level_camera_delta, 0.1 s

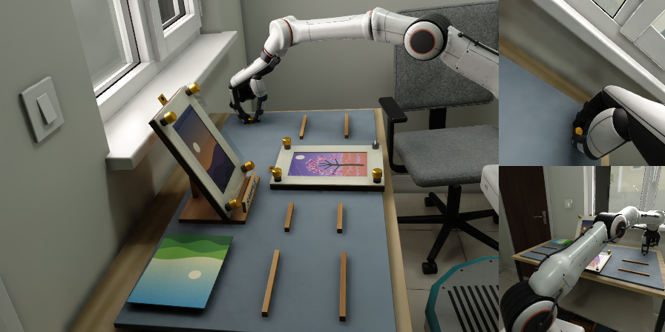R -60 598 1479, 1 100 0, -96 1 26, 13, tips 21 44 177, 34 78 179, 9 79 178, -14 57 87, -30 56 78. Base. Camera 632, -5 47 88, 99 10 0

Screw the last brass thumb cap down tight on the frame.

R500500500500500500487t501516496i498491497m500492497r500501496l500501497 B500500500
